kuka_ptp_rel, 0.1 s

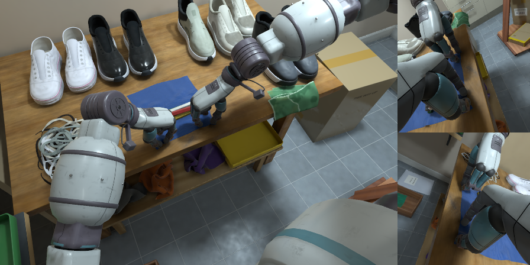R joints 117 47 -109 120 66 -36 15, 595 -27 781, 0 1 -100, 40 92 0, 12, tips 21 36 153, 23 81 155, 9 54 93. L joints 64 43 -38 110 82 -81 -45, 618 133 779, 0 0 -100, 0 100 0, 0, tips 23 -45 150, 25 -72 152, 9 -54 89. Torso joints 381. Base. Camera 196 320 1495, 44 -35 -83, -60 -80 1

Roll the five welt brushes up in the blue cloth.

R: PTP_REL {A1 -0.02, A2 -0.15, A3 0.06, A4 -0.12, A5 0.03, A6 -0.03, A7 0.03}
R: GRIP(5.1)
R: SET_thumb({thumb_x 0.1, thumb_y 2.1, thumb_z -0.3})
R: SET_index({index_x 0.1, index_y -1.6, index_z 0.1})
L: PTP_REL {A1 0.06, A2 -0.10, A3 -0.06, A4 0.05, A5 -0.08, A6 -0.02, A7 0.14}
L: SET_thumb({thumb_x -0.2, thumb_y -1.1, thumb_z 0.0})
L: SET_index({index_x 0.1, index_y 1.0, index_z 0.0})
L: SET_middle({middle_x 0.0, middle_y 0.3, middle_z -1.2})
